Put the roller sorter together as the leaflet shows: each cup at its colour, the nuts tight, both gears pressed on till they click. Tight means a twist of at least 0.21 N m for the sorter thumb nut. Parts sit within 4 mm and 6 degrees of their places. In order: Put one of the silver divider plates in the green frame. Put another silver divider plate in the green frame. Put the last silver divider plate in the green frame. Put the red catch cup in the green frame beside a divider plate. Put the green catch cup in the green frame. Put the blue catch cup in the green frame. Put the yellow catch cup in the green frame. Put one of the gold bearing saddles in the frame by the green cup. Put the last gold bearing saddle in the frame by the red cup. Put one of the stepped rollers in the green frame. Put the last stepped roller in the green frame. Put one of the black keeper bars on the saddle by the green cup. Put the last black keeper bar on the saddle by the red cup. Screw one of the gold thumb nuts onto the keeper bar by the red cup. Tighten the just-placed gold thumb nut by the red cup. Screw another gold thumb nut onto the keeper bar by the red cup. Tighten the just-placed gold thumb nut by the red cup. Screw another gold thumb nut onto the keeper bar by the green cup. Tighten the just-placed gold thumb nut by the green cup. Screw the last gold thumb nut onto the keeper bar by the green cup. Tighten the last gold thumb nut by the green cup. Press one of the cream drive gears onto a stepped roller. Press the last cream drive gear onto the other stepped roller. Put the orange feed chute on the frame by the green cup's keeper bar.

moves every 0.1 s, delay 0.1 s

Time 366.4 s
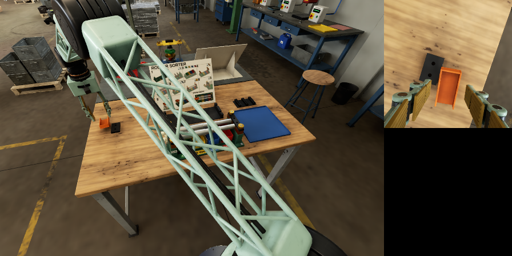C545 R371659432500600500409500458072e447528355 E485545

hold
R498509504500502500500
R496518507500504500500
R496525505
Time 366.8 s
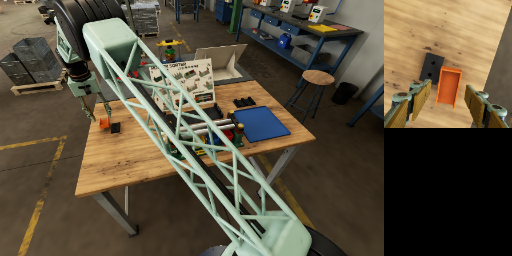C545 R370663433500600500408500461072e447532357 E485545

R498523502
R500520500
R500518500
R500510500
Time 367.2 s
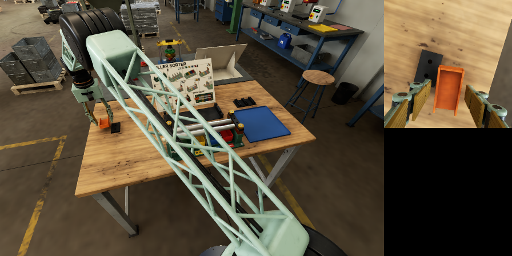C545 R370671434500600500408500461072e445536358 E485545

hold
hold
R500499500500500501468
hold
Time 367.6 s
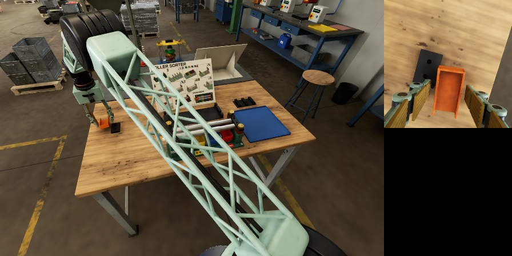C545 R370673434500600500408500461072e445537359 E485545

R500500500500500500500
hold
hold
hold
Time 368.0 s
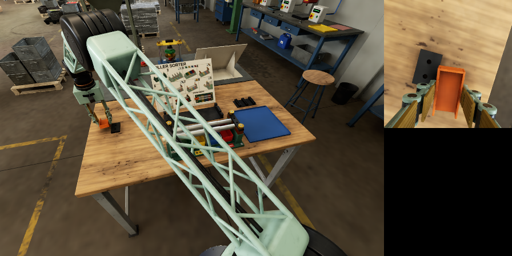C545 R369673434500600500408500461049e445537359 E485545

hold
hold
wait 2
R502490500
R505480498500501500500
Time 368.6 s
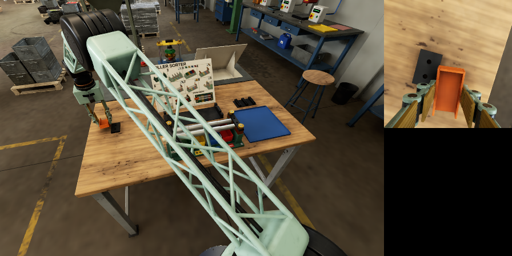C545 R370672434500600500408500461049e446536358 E485545

R518472493500508500500
R532473488500516500500
R543476484499520500500
R547480482498521499500
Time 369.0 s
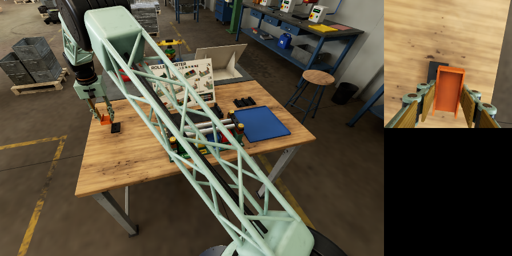C545 R382661429498600502402498481049e454517354 E485545

R548484481498522498500
R548483482498522498500
R548483482498521498500
R547484482497521498500
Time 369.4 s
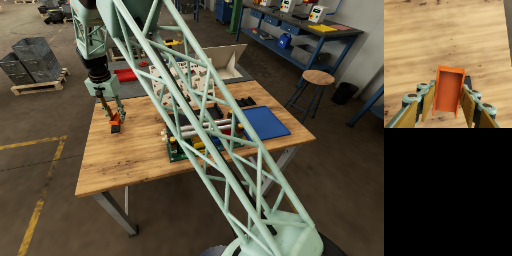C545 R401654422498600502401497510049e464503349 E485545

R547484482497522498500
R548483482498522497500
R548483482498522498500
R547484482498522498500
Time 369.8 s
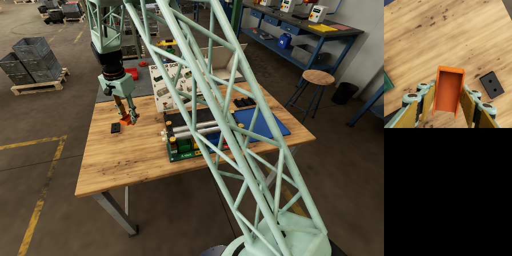C545 R424646413498600502411497546049e481484341 E485545

R547484482498521498500
R547483482498521498500
R548484483498522498500
R548484483498522498500
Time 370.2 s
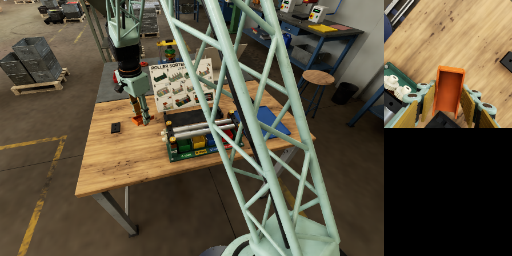C545 R445639405498600502432497573049e495472334 E485545

R547484482498522498500
R547484482498522498500
R546486483498521498500
R544489484498520498500
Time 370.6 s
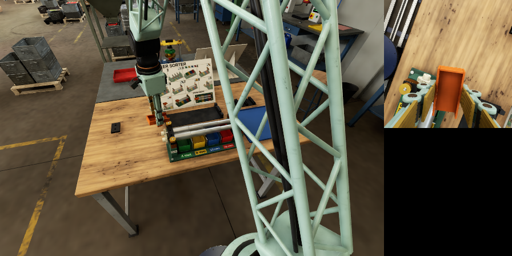C545 R466633397498600502459498591049e508463325 E485545

R532504489498515498500
R518519494498508498500
R507524499499503497500
R502517500
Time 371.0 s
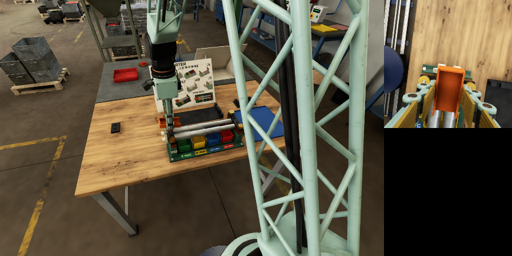C545 R476638394500600500474500596049e511463327 E485545

R499509500
R500503500500500500500
hold
hold
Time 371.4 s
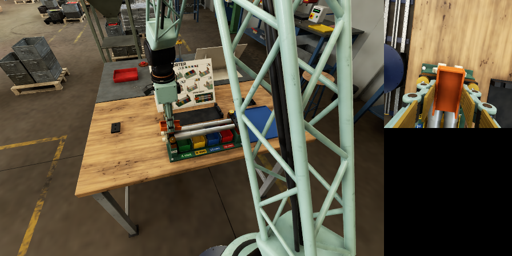C545 R476640394500600500474500596049e510464328 E485545

hold
R500502500
R499504500
R499505500
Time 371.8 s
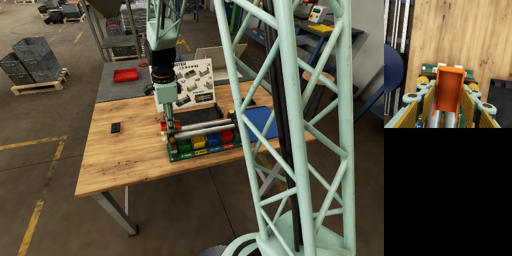C545 R476641394500600500474500596049e510464329 E485545

R500505499
R500505500
R500504500
R500504500
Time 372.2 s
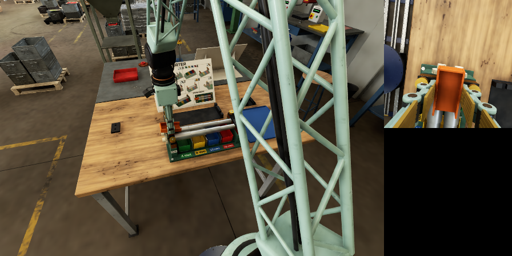C545 R476644394500600500474500596049e509465330 E485545

R500505500
R500505500
R500504500
R500500500
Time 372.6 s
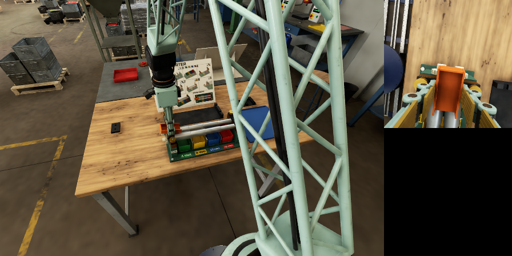C545 R475645394500600500474500596049e508466331 E485545

hold
hold
hold
hold
hold
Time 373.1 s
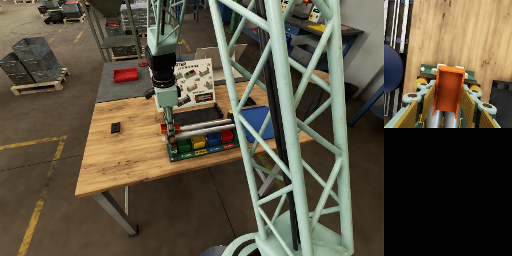C545 R476645394500600500474500596049e509466331 E485545

R501500501500500500511
hold
hold
R500500500
hold
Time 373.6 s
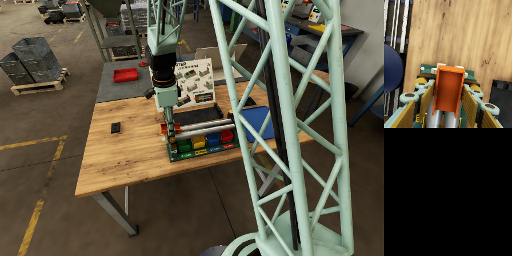C545 R476645394500600500474500596061e509466331 E485545

hold
R500497500
R500490500
R500480500500500500520
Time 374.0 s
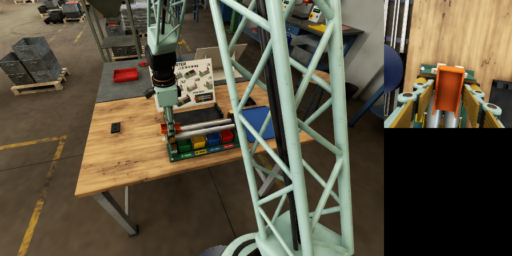C545 R476643394500600500474500596060e509465330 E485545

R500469500
R500461500
R500456499
R500457500
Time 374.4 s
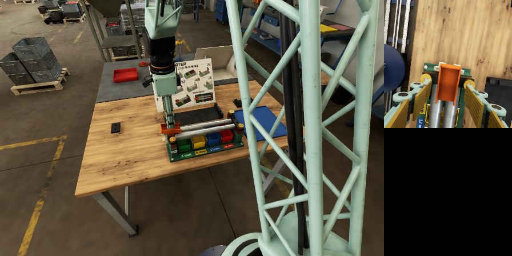C545 R476629394500600501474499596078e513460323 E485545

R500463500
R500471501
R500482500
R500490500
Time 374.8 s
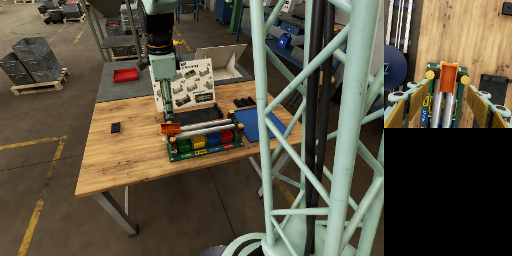C545 R476613394500600501474499596080e519454312 E485545

hold
hold
hold
hold
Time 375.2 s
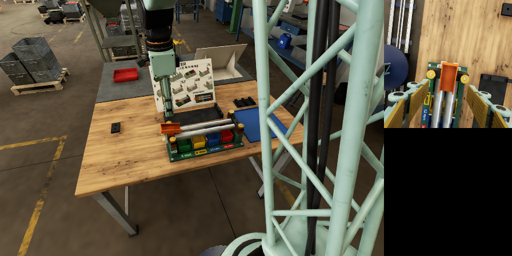C545 R476612394500600500474500596080e519454312 E485545

hold
hold
R499500500
hold
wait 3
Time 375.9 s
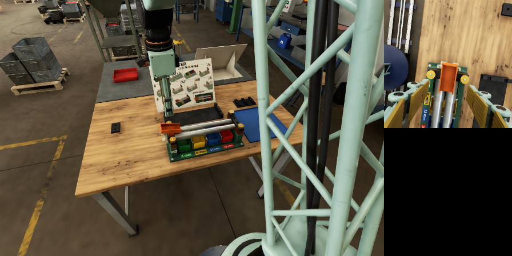C545 R476612394500600500474500596080e519454312 E485545

hold
hold
hold
hold
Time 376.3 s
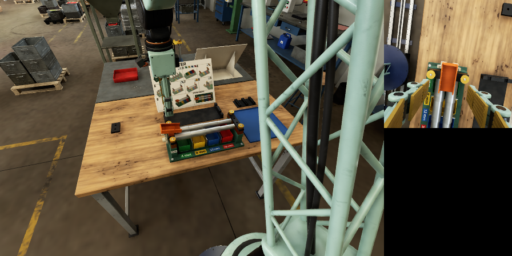C545 R476612394500600500474500596080e519454312 E485545

hold
hold
hold
hold
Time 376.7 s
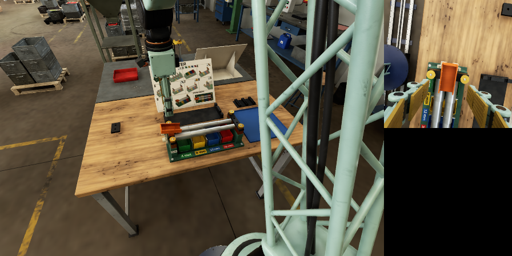C545 R476612394500600500474500596080e519454312 E485545

done
